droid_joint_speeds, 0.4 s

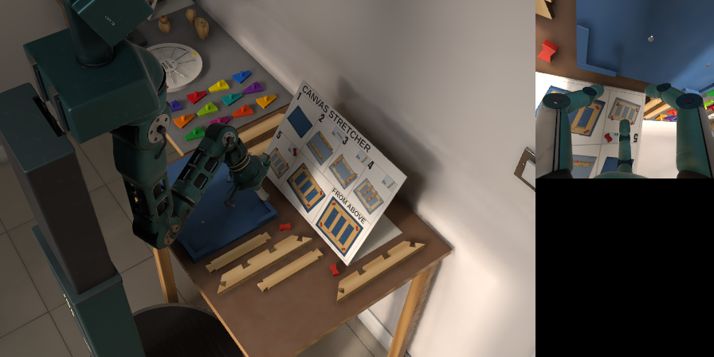R joints -21 -7 123 -31 -105 -64, 402 74 87, 43 24 -87, 6 95 30, 69, tips 0 -43 152, 37 21 152, -37 21 152. Torso joints 717. Base. Camera -227 -881 1457, 37 53 -76, 82 -57 0

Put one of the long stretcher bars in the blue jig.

[0.49, -0.18, 0.10, -0.22, 0.06, -0.94, 0.53, 0.000, 0.000, 0.000, 0.000, 0.000, 0.000, 0.000, 0.000, 0.000, 0.000, 0.000, 0.000, 0.000]
